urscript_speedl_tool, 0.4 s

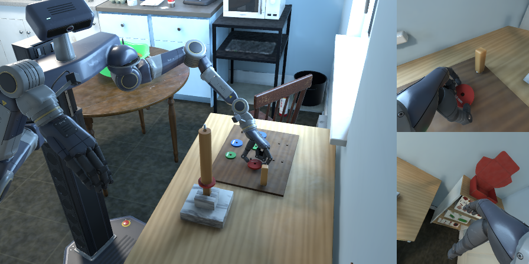R -263 506 606, 0 100 0, 84 0 -54, 96, tips 15 -12 123, 21 106 124, 4 106 125, -13 107 122, -28 104 102. L 186 907 1098, -23 88 -42, -88 0 48, 32, tips 15 -14 111, 16 -78 110, 6 -44 68, -10 -41 61, -22 -40 56. Base. Camera 933, -2 56 83, 100 4 0

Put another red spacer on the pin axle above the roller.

speedl(in_tool([-0.001, -0.001, 0.000, 0.00, 0.00, 0.00]), a=5) # right
rq_move(0) # right
set_thumb([0.000, 0.000, 0.000]) # right
set_index([0.000, 0.000, 0.000]) # right
set_middle([0.000, 0.000, 0.000]) # right
set_ring([0.000, 0.000, 0.000]) # right
set_little([0.000, 0.000, 0.000]) # right
speedl(in_tool([0.042, 0.013, -0.126, 0.00, 0.00, 0.01]), a=5) # left
rq_move(210) # left
set_thumb([0.000, -0.010, -0.001]) # left
set_index([0.000, 0.007, -0.004]) # left
set_middle([0.000, -0.003, -0.008]) # left
set_ring([0.000, -0.004, -0.006]) # left
set_little([0.000, -0.002, -0.007]) # left
set_base([0.000, 0.000, 0.000])
